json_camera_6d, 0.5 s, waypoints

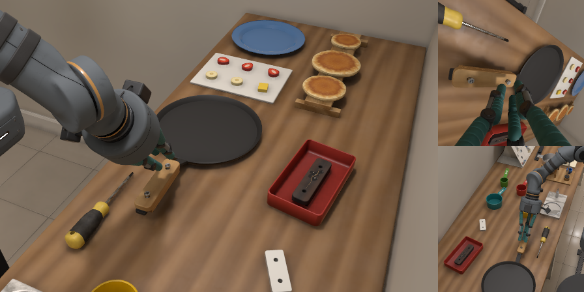R -108 19 818, 21 27 94, -66 -67 34, 19. Camera 647, 1 -76 -65
{"arm": {"position": [-0.108, 0.019, 0.818], "rotation": [-0.719, 0.694, -0.043, -0.664, -0.666, 0.340], "gripper": 0.019}}

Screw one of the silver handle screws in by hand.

{"arm": {"position": [-0.103, 0.011, 0.830], "rotation": [0.058, 0.859, -0.509, -0.991, 0.111, 0.073], "gripper": 0.019}}
